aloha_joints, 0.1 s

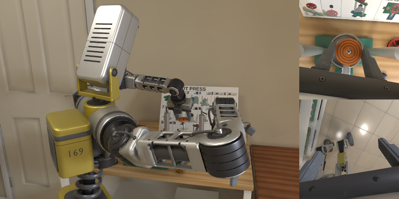R joints 132 69 -122 128 -74 88 -121, 330 -270 215, 0 0 -100, -7 -100 0, 110. L joints 94 47 -94 103 63 -92 -84, 525 262 182, 39 32 -86, 64 -77 0, 50. Torso joints 462. Base. Camera -223 -931 720, 41 86 -30, 90 -44 -3
[1.646, 0.812, -1.643, 1.799, 1.094, -1.600, -1.466, 0.46, 2.310, 1.206, -2.133, 2.238, -1.293, 1.529, -2.113, 1.00, 0.462, 0.000, 0.000, 0.000]

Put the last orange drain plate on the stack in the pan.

[1.635, 0.811, -1.642, 1.801, 1.085, -1.595, -1.463, 0.41, 2.309, 1.206, -2.134, 2.239, -1.293, 1.528, -2.113, 1.00, 0.462, 0.000, 0.000, 0.000]
